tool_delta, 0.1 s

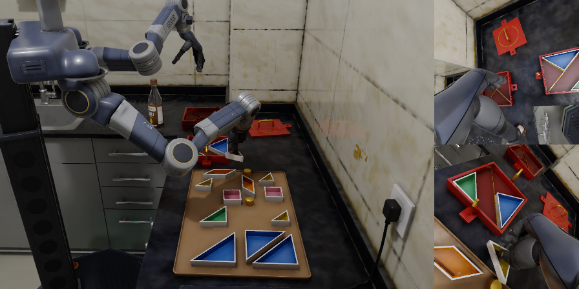R 66 611 1159, 2 100 -9, -19 9 98, 0, tips 15 40 124, 24 52 126, 7 54 125, -10 43 56, -22 42 51. L -121 361 1447, -34 93 -15, -84 -37 -39, 96, tips 15 12 123, 21 -106 124, 4 -106 125, -13 -107 122, -28 -104 102. Base. Camera 684, 0 45 89, 100 0 0

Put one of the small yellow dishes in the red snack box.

R527547498499497467500t502515494i498493497m499492496r500500500l501499501 L500500500500500500500 B500500500
